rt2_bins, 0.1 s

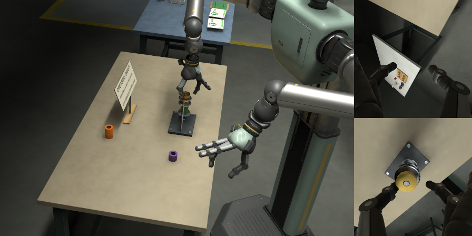R 414 -246 1011, -1 0 -100, -96 -27 1, 53, tips 0 -37 145, 23 102 129, 0 34 146, -23 98 133. L 550 333 1108, 59 11 -80, -78 30 -54, 64, tips 0 41 144, 23 -102 129, 0 -41 147, -23 -102 129. Base. Camera 1142 1244 2065, -34 -74 -58, -93 37 7

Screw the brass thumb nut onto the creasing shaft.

0 124 121 128 128 128 128 141 128 128 128 128 128 128 128 128 128 128 128 128 128 127 128 128 128 128 125 128 128 128 128 128 128 128 128 128 128 128 128 128 128 128
